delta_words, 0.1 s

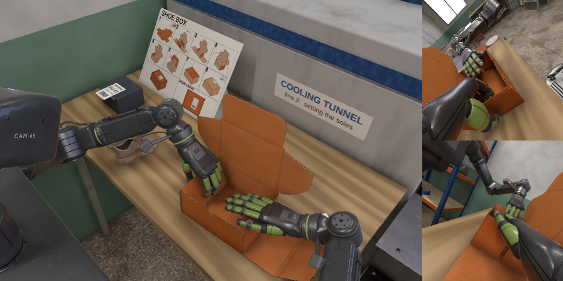R 105 750 471, -49 86 11, -73 -48 50, 29, tips 52 105 74, 27 144 97, 4 153 102, -18 145 98, -40 123 85. L -33 720 600, 1 100 -1, -78 1 63, 31, tips 15 -28 123, 21 -74 125, 4 -74 125, -12 -73 122, -28 -70 109. Base. Camera 770, 0 67 74, 100 0 0

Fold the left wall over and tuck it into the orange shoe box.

R left 1 down 10 near 2 tipnear 1 open 1t497500502i500500499m500499500r500500500l500499502 L left 2 down 2 away 3 tipleft 1 close 15t500500499i500505499m500503499r500501500l500500500 B500500500
